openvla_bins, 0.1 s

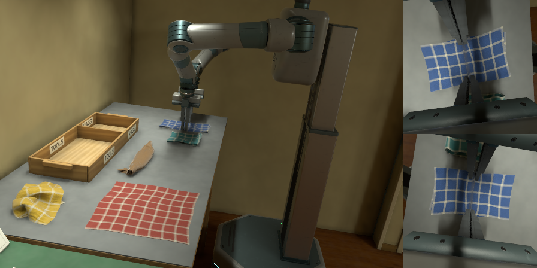R -70 -72 1931, -13 98 13, -99 -14 10, 2. L -82 -33 1821, -9 91 41, 99 14 -10, 7. Base. Camera 604, 10 -94 -34

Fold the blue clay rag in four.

128 122 126 128 128 128 3 128 122 126 128 128 128 16 128 128 128
